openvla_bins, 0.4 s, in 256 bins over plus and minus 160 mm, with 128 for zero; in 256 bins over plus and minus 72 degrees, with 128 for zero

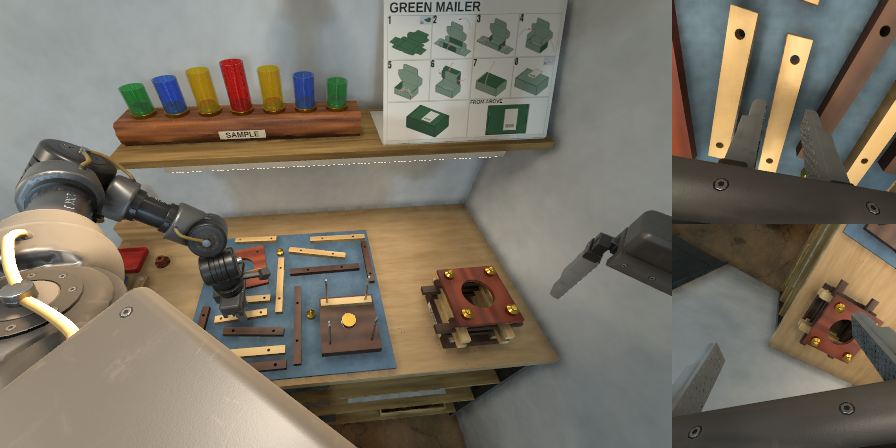R 319 107 307, 0 70 72, -73 -49 47, 110. L -257 239 760, 0 70 72, 16 71 -69, 31. Base. Head 32 46. Camera 763, 0 -70 -72

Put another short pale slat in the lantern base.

128 128 128 128 128 128 255 124 141 141 128 128 128 72 128 128 128 128 128
